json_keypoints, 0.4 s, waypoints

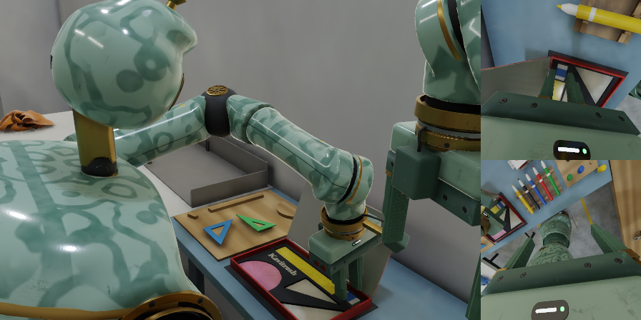R 347 -266 1133, 0 0 -100, -30 -95 0, 110. L 489 -54 909, 19 0 -98, -98 1 -19, 22. Base. Camera 17 -452 1369, 51 78 -37, 84 -55 0
{"right": {"points": [347.3, -265.7, 1252.7, 366.8, -203.6, 1132.8, 328.2, -327.7, 1132.7]}, "left": {"points": [465.7, -53.8, 1026.5, 468.0, -53.6, 904.6, 509.5, -54.0, 912.7]}, "base": [0.0, 0.0, 0.000]}

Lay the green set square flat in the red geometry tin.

{"right": {"points": [346.9, -265.4, 1252.9, 366.4, -203.3, 1133.0, 327.8, -327.4, 1132.9]}, "left": {"points": [435.2, -10.7, 1048.3, 421.3, -13.4, 924.5, 487.4, -7.7, 935.1]}, "base": [-0.1, 0.1, 0.000]}
